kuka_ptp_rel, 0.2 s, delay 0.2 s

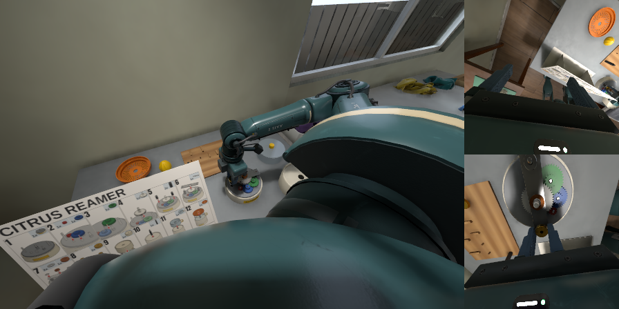R joints 66 70 -90 129 -111 78 165, 323 -264 902, 1 1 -100, -97 24 -1, 24. L joints 114 45 -86 72 -79 115 -150, 505 313 1252, 0 0 -100, 0 -100 0, 110. Torso joints 456. Base. Head -42 48. Camera 88 -53 1382, 50 -45 -74, -67 -74 0

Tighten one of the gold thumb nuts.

R: PTP_REL {A1 4.04, A2 0.13, A3 -4.30, A4 0.36, A5 0.38, A6 -1.06, A7 -22.98}
R: GRIP(39.0)
L: PTP_REL {A1 0.13, A2 -0.14, A3 0.01, A4 -0.30, A5 0.00, A6 0.16, A7 -0.13}
SET_torso({t1 -1.6})
